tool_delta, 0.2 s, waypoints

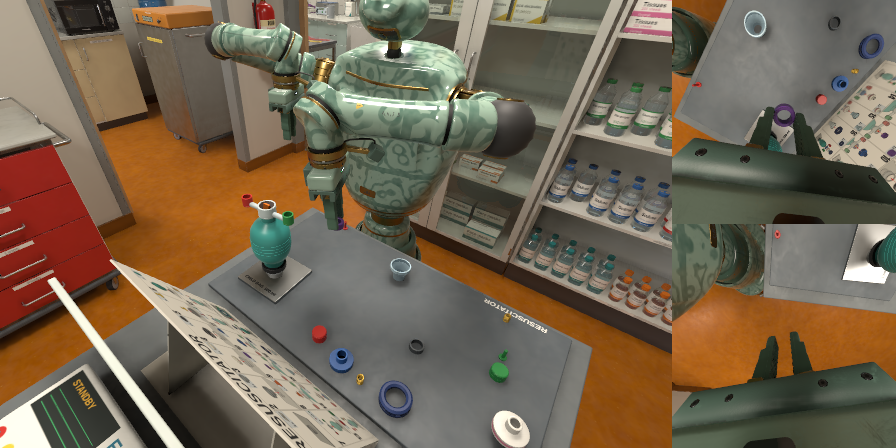R -118 355 862, -1 100 0, -33 0 -94, 18. L 6 393 534, 12 99 -3, -27 0 -96, 28. Base. Camera 625, 1 61 79, 100 -2 0

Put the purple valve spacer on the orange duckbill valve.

R499501500500500500500 L411495449496500530498 B500501500
